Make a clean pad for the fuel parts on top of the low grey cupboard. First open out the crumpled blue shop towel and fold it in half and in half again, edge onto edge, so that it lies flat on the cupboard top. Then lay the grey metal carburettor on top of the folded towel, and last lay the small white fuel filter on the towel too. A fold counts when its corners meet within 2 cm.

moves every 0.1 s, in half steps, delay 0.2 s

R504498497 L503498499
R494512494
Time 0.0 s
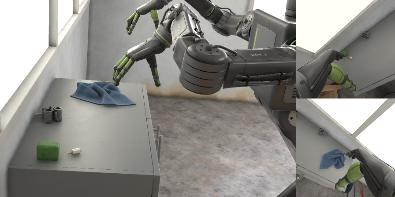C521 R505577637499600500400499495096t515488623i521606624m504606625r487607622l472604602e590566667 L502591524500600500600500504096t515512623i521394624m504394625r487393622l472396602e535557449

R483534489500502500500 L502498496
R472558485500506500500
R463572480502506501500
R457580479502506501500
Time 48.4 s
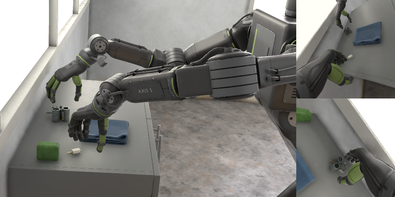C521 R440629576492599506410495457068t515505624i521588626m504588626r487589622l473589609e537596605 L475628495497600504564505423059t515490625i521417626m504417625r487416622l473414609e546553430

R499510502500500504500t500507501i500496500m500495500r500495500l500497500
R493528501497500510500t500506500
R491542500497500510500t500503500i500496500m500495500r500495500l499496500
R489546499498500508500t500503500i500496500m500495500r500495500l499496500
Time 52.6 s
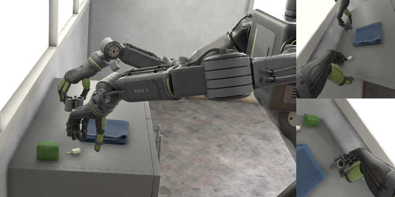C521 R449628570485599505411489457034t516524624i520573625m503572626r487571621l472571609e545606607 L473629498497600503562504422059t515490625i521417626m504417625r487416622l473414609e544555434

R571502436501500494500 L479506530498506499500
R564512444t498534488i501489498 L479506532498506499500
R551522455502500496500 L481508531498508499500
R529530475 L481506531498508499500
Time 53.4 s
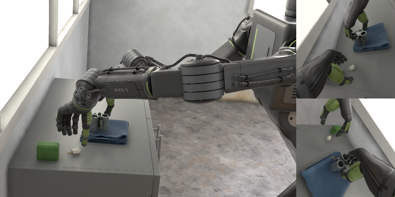C521 R472635550490599507410494457034t515523624i521573625m503572626r487571621l472571609e553616602 L463632511500600500553500415059t515490625i521417626m504417625r487416622l473414609e535563451

L503498499
R502498501
hold
hold
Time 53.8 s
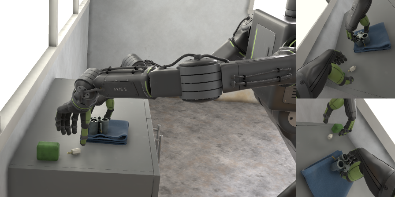C521 R471638550491599507410495456034t515523624i521573625m503572626r487571621l472571609e554617602 L462633512500600500553500415059t515490625i521417626m504417625r487416622l473414609e535563452

hold
L504496502
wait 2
Rt499532489i500490498m501485495r501495499 L502500501500502500500i500501500m500501500r500501500l500501500
Rt499516496i500495499m501492497r500498500 L501514507500506500500t500496500i500505500m500505500r500505500l500505500
Rt500499500i500501500m499500500r500501500 L498530512500512500500
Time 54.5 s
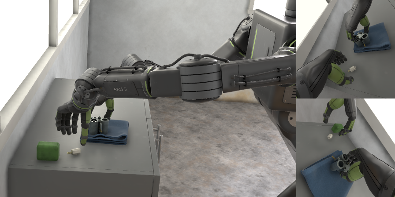C521 R471638550491599507410495456034t515523624i521573625m503572626r487571621l472571609e554617602 L463632512500600500553500415059t515490625i521417626m504417625r487416622l473414609e535563452

Rt500498500i500503500m499502500r500502500l500503500 L498540512500512500500t500496500i500505500m500505500r500505500l500505500
R502494501t500496500i500504500m500504500r500504500l500505500 L499542511500508500500t500496500i500505500m500505500r500505500l500505500e495530536
Rt500488499i500512500m501511499r500511500l500513500 L502538505t500496500i500505500m500505500r500506500l500505500
R502490501t500486500i500512501m501513499r500512500l501511500 L502530501t500496500i500505500m500505500r500506499l500505500
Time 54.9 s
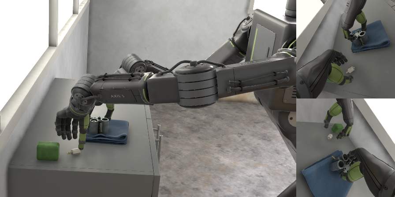C521 R471638550491599507410495456038t515521625i521575625m503573626r487573622l472572609e554617602 L462638514500600500547500412050t515487625i521422626m504421625r487421622l473420609e534569456

R503468499t500490500i500506500m500509499 L503518499t499495500i500506500m500505500r500506499l500505500
R503442504t500497500m500503500l501504500 Lt499495500i500506500m500505500r500506500l500505500
R508426520l500503500 Lt500495500i500506500m500505500l500505500
R512424541498500499500m500499500 Lt500494500i500506500m500505500r500505500l500505500
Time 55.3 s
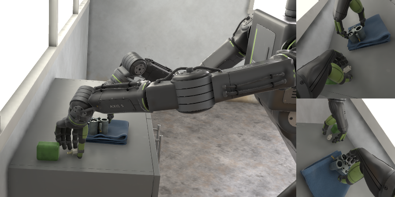C521 R471633550490599507410494456063t515508624i521586625m504586625r487585622l473585610e552615602 L461646515500600500545500411037t515481625i521429626m504429625r487429621l472427609e534573460

R519438567 Lt500494500i500506500m500505500r500505500l500505500
R523458585496502498500 Lt500494500i500506500m500505500r500505500l500505500
R526470591 Lt500494500i500506500m500505500r500505500l500505500
R526472591496502498500 Lt500494500i500506500m500505500r500505500l500505500
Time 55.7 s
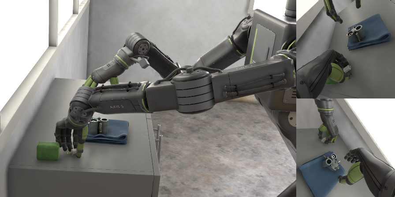C521 R474620559491599506410494457062t515508624i521585625m504586625r487586621l473588610e551612607 L461646514500600500545500411025t515475625i521436626m504434625r487435622l472433609e534573460

R526472591 Lt500498500m500506500r500505500l500505500
R525474588499502497500 L503498499t500499499i500501499m500506500r500505500l500505500
R520478572499502497500 Lt500494499i500504499m500501500r500507500l500507500
R515484553 Lt501488497i500505498m500500499
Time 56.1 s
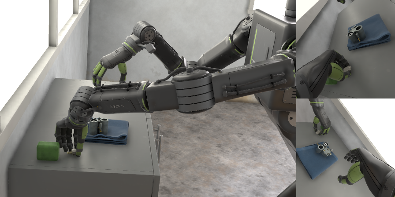C521 R479614579492600504409494458062t515508624i521585625m504585625r487586621l473588610e556611621 L461645515500600500545500411016t515471625i521441626m504440626r487441622l472439609e534573460

R508490527498500499500 Lt501484496i500508498m500500498
Lt501484496i500509497m501503498
Lt501486496r501501499
L503494499i499509497
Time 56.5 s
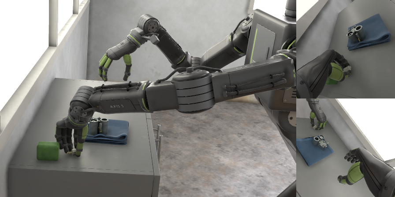C521 R482610591493600502409494459062t515508624i521585625m504585625r487586621l473588610e560609628 L461646515500600500545500411014t515470625i521441626m504440625r487448622l472446609e534573460

R503498499 L506474501r500502499
L508452502
L508440502
L510442503
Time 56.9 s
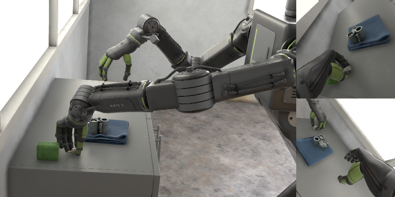C521 R482611591493600502409495459062t515508624i521585625m504585625r487586621l473588610e560609628 L462644515500600500545500411014t515469625i521441626m504441625r488448621l472446609e534572459

L508464502
L504486500
hold
hold
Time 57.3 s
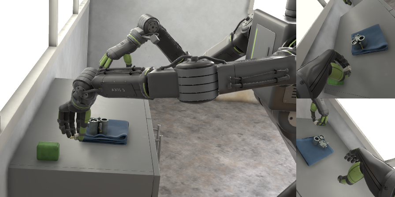C521 R482610591493600502409495459062t515508624i521585625m504585625r487586621l473588610e560609629 L463633516500600500546500411014t515470625i521441626m504441625r487448621l472446609e534565455

hold
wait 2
R502498496
hold
hold
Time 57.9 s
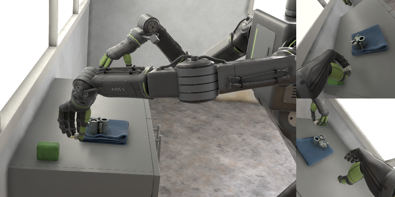C521 R482611591493600502409495459062t515508624i521585625m504585625r487586621l473588610e560609628 L463633516500600500545500411014t515470625i521441626m504441625r487448621l472446609e534565455

hold
L514478521502504501500e499484502
L528460545504508502500e497472501
L539454564503510504500e494470508
L547460577504512502500e494474515
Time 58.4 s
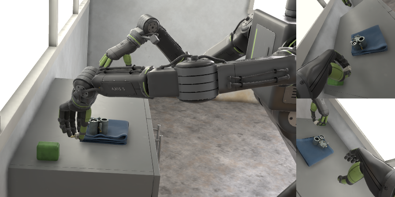C521 R482611591493600502409495459062t515508624i521585625m504585625r487586621l473588610e560609628 L464632517500600501544500410014t515470625i521441626m504441625r487448621l472446609e534564455

L551472586506514501500e490482527
L552486589508516502500
L552496589505514503500
L552500589505514503500
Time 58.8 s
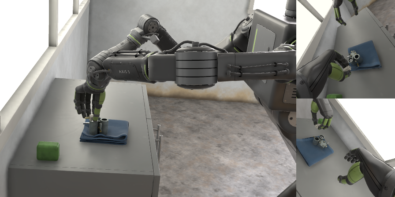C521 R482611591493600502409495459062t515508624i521585625m504585625r487586621l473588610e560609628 L474624536499600504535505406014t515470625i521441626m504441625r487448621l472446609e532558459

L549508583506514501500
L544522571506512501500
L528540545504508500500e498524533
L513550518e502532522
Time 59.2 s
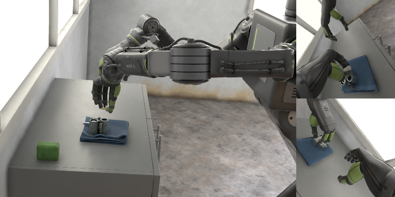C521 R482611591493600502409495459062t515508624i521585625m504585625r487586621l473588610e560609628 L485625556498600509524509403014t515469625i521441626m504441625r487448621l472446609e530560468

L504552502e501538514
L504548497e505536507
L504534497
L503520499501500503500
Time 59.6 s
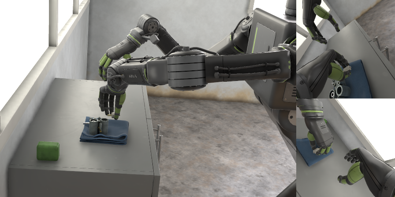C521 R482611591493600502409495459062t515508624i521585625m504585625r487586621l473588610e560610628 L487636560498599510522510403014t515469625i521441626m504441625r487448621l472446609e531567471

hold
hold
L501496498
hold
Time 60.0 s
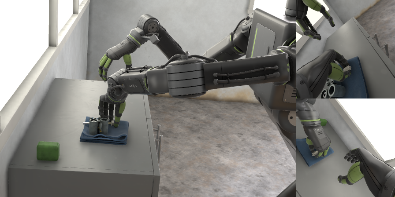C521 R482611591493600502409495459062t515508624i521585625m504585625r487586621l473588610e560609628 L487641560498599510522511403014t515469625i521441626m504441625r487448621l472446609e531569472

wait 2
Lt501488497i499507498m500502499r501499500l500498500
L501496498t501496498i500499499m500496500r501495500l499493501
L501494498t500505500i500490500m500491500r500485501l501488500
L504494497t500508500i500488500m500491500r500483500l500486500
L504494497t500509500i500490499m500492500
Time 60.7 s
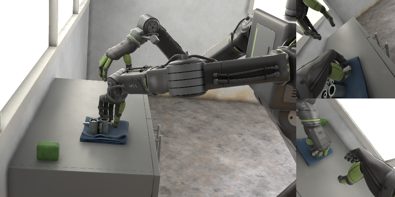C521 R482611591493600502409495459062t515508624i521585625m504585625r487586621l473588610e560609628 L487640560497599510522511403015t515469625i521440626m504439625r488446621l472443610e531569472

L502490496t500505500i500496499r500493500l500492500
L501468498r500497500
L505442496
L511424479500494500500
